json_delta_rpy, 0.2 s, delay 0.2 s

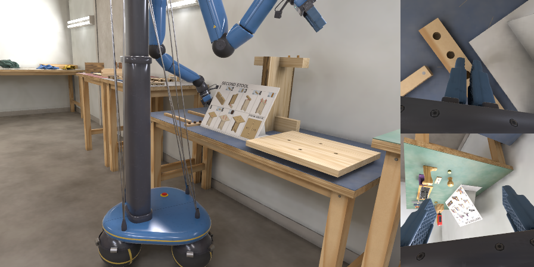R 395 -576 1220, 46 -49 -74, 71 70 -2, 94. L 427 154 763, 43 -31 -85, -57 -82 0, 10. Base. Camera -505 -1345 1089, 47 85 -26, 88 -47 4

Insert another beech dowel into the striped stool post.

{"left": {"position": {"x": 15.7, "y": 8.2, "z": 40.1}, "rotation": {"roll": 0.1, "pitch": -0.4, "yaw": -0.8}, "grip": 0.00}}
